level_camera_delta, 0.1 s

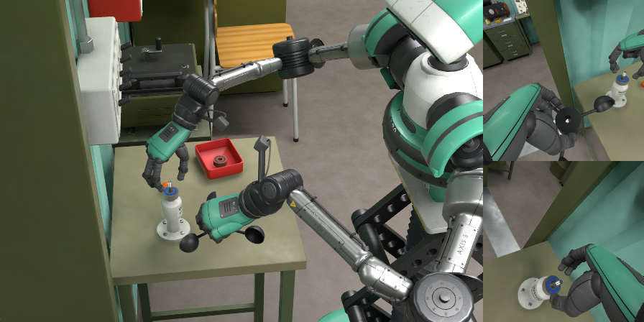R -166 1019 1233, -1 100 0, -80 0 -60, 41, tips 16 19 124, 23 75 125, 6 75 125, -10 42 57, -22 41 51. L -46 968 1029, -4 91 42, 99 -1 12, 26, tips 15 -20 124, 15 -75 125, 6 -46 63, -10 -43 56, -22 -42 51. Base. Camera 1176, 0 62 79, 100 0 0

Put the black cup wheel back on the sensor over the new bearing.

R497491513498498507505t499497500i501502500m500503500r500499505l501498506 L474501542500500500485t501485497i501516497m500500500r500500500l500499499 B500500500
